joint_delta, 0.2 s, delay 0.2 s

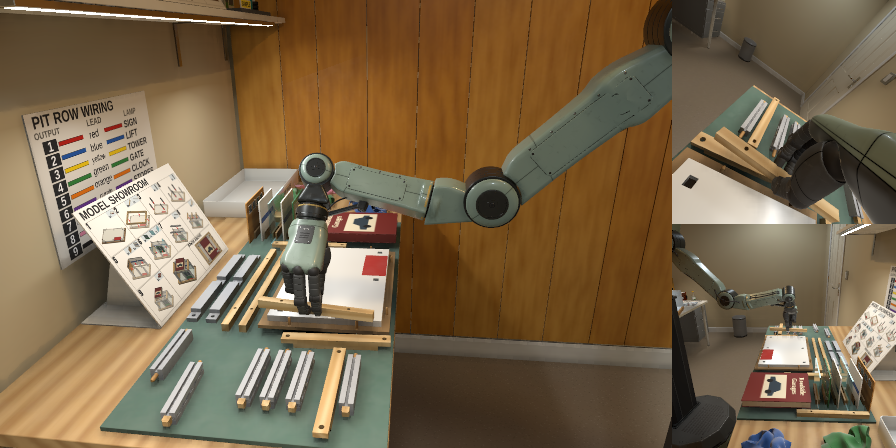R joints -8 38 64 36 -99 -81, 668 198 91, 1 -2 -100, -10 99 -2, 10, tips 20 42 148, 31 72 150, 8 72 149, -13 51 67. Torso joints 728. Base. Camera 313 970 581, 34 -87 -36, -93 -36 -3

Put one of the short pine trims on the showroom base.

R511508458502479420490t503520493i498488496m499489495r500500500
